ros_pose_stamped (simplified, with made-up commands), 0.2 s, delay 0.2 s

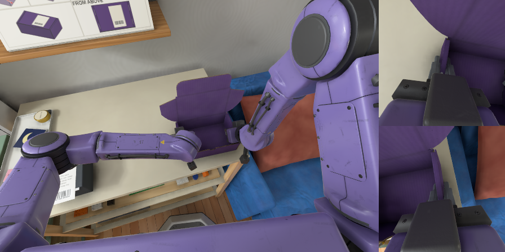R 469 -214 805, 57 8 -82, 13 -99 0, 13. L 464 -2 812, 61 7 -79, 13 -99 1, 13. Base. Head -6 57. Camera 118 -6 1420, 54 -6 -84, -10 -99 0
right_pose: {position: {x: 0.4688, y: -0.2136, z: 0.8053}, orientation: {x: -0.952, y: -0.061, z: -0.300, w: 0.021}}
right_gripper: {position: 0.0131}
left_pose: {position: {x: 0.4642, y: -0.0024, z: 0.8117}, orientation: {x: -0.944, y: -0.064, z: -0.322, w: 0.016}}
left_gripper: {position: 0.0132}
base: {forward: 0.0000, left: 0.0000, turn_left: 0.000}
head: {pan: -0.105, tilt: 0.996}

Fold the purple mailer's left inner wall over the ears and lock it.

right_pose: {position: {x: 0.4693, y: -0.2150, z: 0.8025}, orientation: {x: -0.949, y: -0.063, z: -0.308, w: 0.025}}
right_gripper: {position: 0.0038}
left_pose: {position: {x: 0.4660, y: 0.0034, z: 0.8105}, orientation: {x: -0.943, y: -0.064, z: -0.324, w: 0.024}}
left_gripper: {position: 0.0000}
head: {pan: -0.107, tilt: 0.994}
